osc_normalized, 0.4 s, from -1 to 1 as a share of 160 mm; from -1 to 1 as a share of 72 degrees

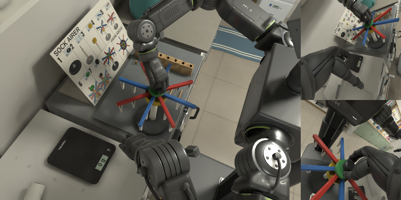R 412 24 264, 2 1 -100, -88 47 -1, 28, tips 13 17 104, 20 58 105, 5 58 104, -9 36 47, -18 35 43. L 337 306 343, -6 5 -100, -82 57 8, 81, tips 13 10 103, 18 -89 104, 3 -90 105, -11 -90 102, -24 -88 86. Base. Camera 264 512 939, 18 -52 -83, -91 -42 7

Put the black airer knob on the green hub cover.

[-0.004, -0.008, -0.018, -0.001, 0.001, -0.028, 0.67, 0.000, 0.000, 0.000, 0.000, 0.000, 0.000, 0.000, 0.000, 0.000, 0.000, 0.000, 0.000, 0.000, 0.000, 0.000, 0.000, 0.000, 0.000, 0.000, 0.000, 0.000, -1.00, 0.000, 0.000, 0.000, 0.000, 0.000, 0.000, 0.000, 0.000, 0.000, 0.000, 0.000, 0.000, 0.000, 0.000, 0.000, 0.000, 0.000, 0.000]
